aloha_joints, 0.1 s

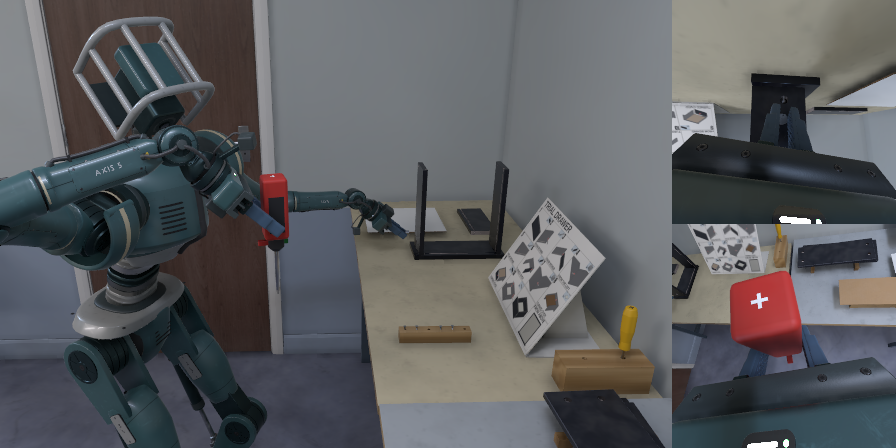R joints 154 66 -122 124 109 -57 22, 429 -191 458, 58 42 -70, 58 -81 0, 42. L joints -4 53 24 62 -123 37 157, 429 749 77, 67 39 -63, -35 92 19, 12. Torso joints 402. Base. Camera 860 -1047 829, -32 87 -36, 94 34 -1
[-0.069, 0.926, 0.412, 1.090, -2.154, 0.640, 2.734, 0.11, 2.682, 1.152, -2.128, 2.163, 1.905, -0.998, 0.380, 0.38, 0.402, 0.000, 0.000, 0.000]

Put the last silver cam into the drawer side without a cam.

[0.035, 0.908, 0.343, 0.955, -2.108, 0.588, 2.628, 0.00, 2.683, 1.154, -2.127, 2.164, 1.906, -0.999, 0.380, 0.29, 0.402, 0.000, 0.000, 0.000]
